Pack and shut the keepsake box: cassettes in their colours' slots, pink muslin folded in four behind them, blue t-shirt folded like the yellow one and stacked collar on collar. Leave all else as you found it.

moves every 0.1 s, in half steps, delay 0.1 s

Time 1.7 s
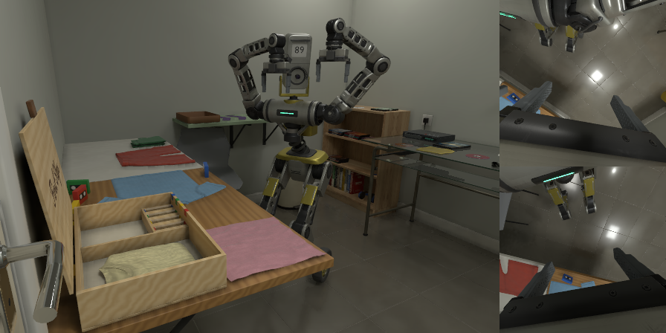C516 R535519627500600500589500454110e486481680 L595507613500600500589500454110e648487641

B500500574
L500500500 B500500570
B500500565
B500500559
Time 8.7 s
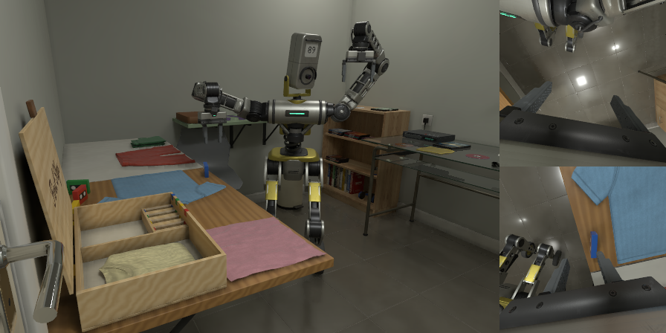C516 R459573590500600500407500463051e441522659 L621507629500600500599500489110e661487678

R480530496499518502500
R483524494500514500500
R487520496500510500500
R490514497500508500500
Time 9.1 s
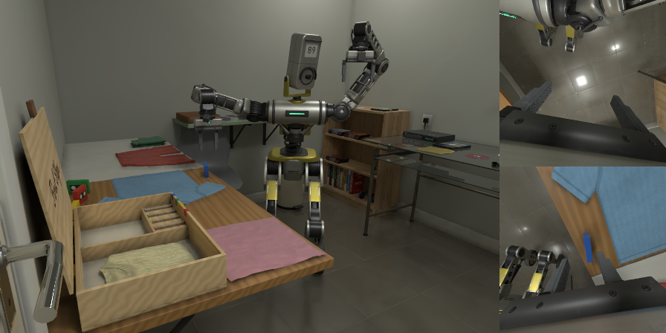C516 R455578589500600500404500472051e440524659 L621507629500600500599500489110e661487678

R496506499
hold
hold
R497506501500500500497
R496512505500500500495
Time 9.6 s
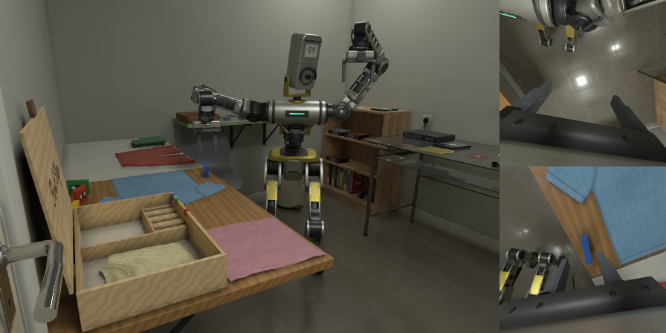C516 R455579589500600500403500474050e440524659 L621507629500600500599500489110e661487678

R493520508500502500500
R491526508498504499500
R491530508e489526509
R493530508500502500495e489530507
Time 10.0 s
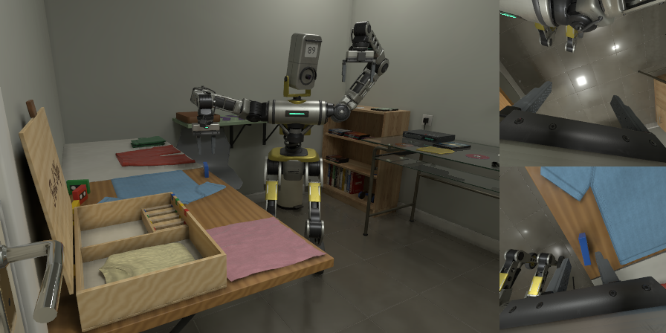C516 R453584590500600500403500476046e438528661 L621507629500600500599500489110e661487678

R494530506500504500500
R497528503500504500497
R499530502
R499530502500500500497
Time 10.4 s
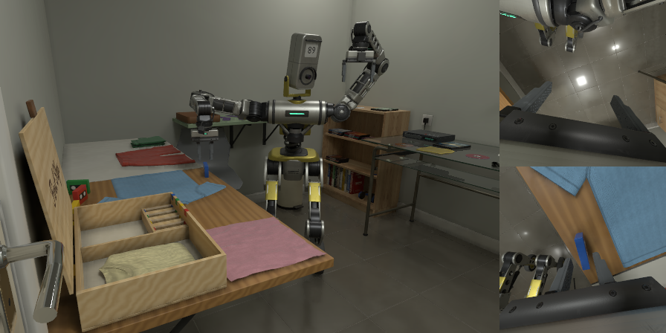C516 R452591591500600500402500478038e437532662 L621507629500600500599500489110e661487678

R499530502
R500530500
R500524500
R500516500
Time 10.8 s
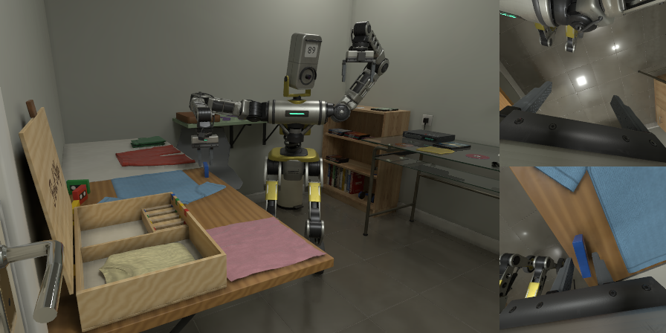C516 R452597592500600500402500478035e436533662 L621507629500600500599500489110e661487678

hold
hold
hold
R500500500500500500496
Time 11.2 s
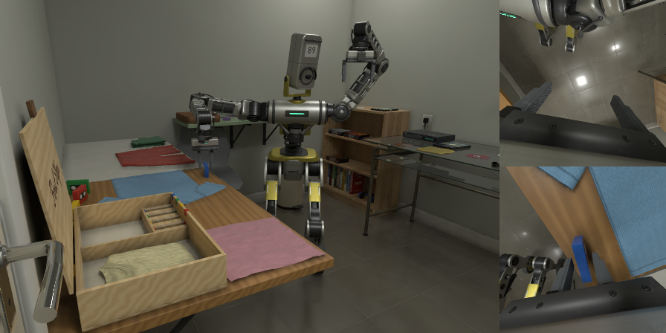C516 R452598592500600500402500478035e436534661 L621507629500600500599500489110e661487678

hold
R500500500500500500496
hold
R500500500500500500496
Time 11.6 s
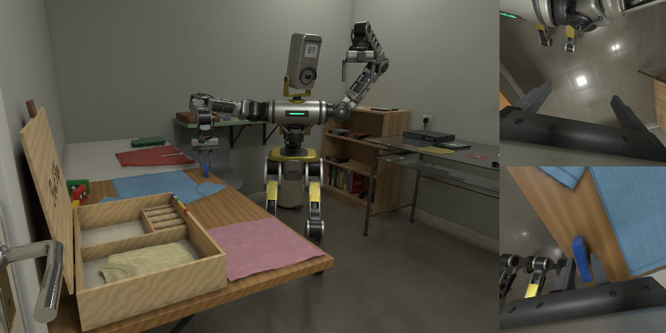C516 R452598592500600500402500478024e436534661 L621507629500600500599500489110e661487678

hold
R498500499500500500496
hold
R500500500500500500496
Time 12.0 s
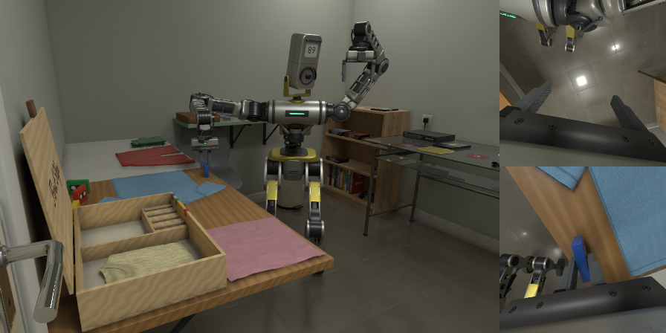C516 R452598592500600500402500478020e436534661 L621507629500600500599500489110e661487678

hold
R500500500500500500496
hold
R500500500500500500496
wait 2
R500490500
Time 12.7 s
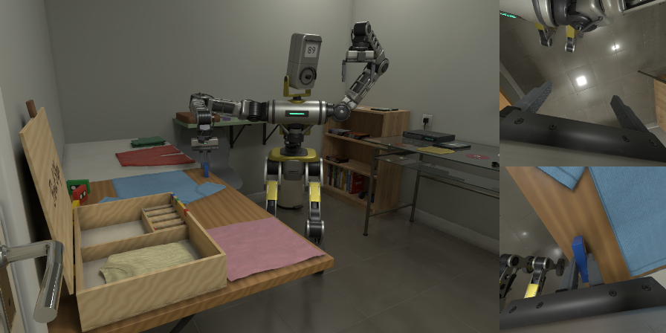C516 R452598592500600500402500478016e436534661 L621507629500600500599500489110e661487678

R500476500500498500500
R500464500500494500500
R499458502500492500500
R497462501500488500500
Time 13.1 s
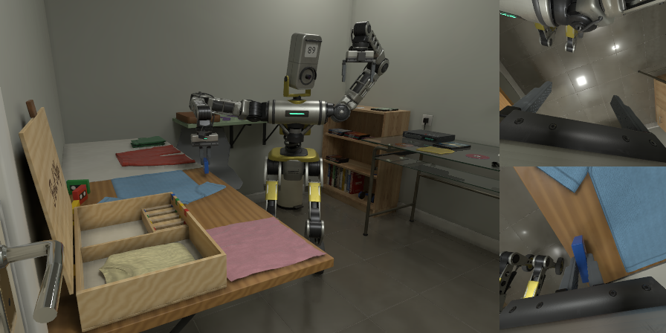C516 R452591592500600500403500474016e436532662 L621507629500600500599500489110e661487678

R497470501500484500500
R497474501500478500500
R497476503500472500500
R497478503500470500500
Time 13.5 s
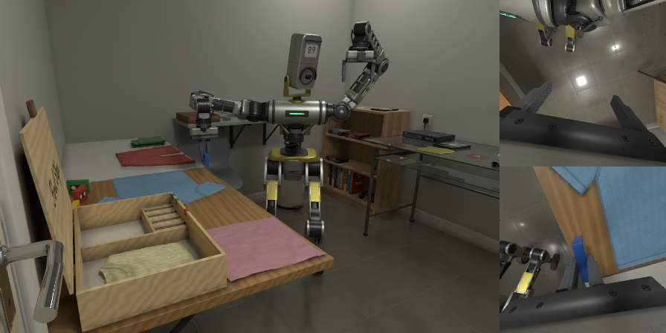C516 R451584592500600500410500456016e436531663 L621507629500600500599500489110e661487678

R497480503500470500500
R497480503500472500500
R497482503500472500500e501490503
R495484503500470500500
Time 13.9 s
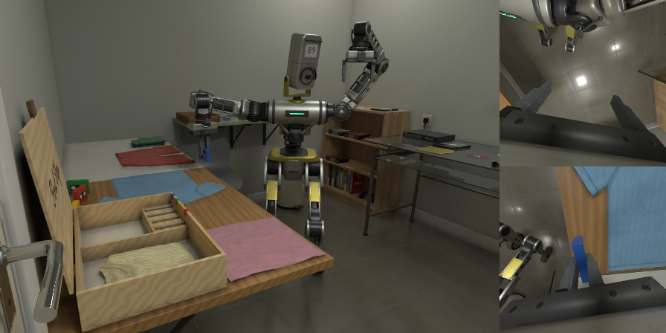C516 R450580593500600499422500437016e436530664 L621507629500600500599500489110e661487678

R495482503500470500500
R496484505502472501500
R496486505500472500500
R497486503500470500500
